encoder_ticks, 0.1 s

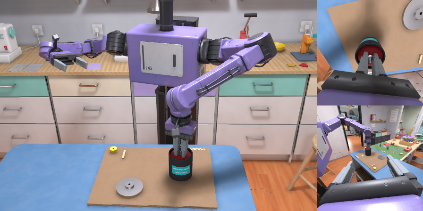R joints 116 133 75 131 0 -83 122, 319 -320 295, 39 91 -12, 91 -37 19, 94. L joints 120 41 51 99 87 82 19, 517 208 107, 0 0 -100, -8 -100 0, 16. Torso joints 708. Camera 1387 466 773, -82 -32 -47, -35 94 -3
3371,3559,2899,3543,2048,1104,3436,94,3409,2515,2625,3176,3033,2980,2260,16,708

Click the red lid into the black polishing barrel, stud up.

3372,3548,2897,3540,2044,1112,3437,94,3382,2510,2620,3165,3031,2959,2264,0,707
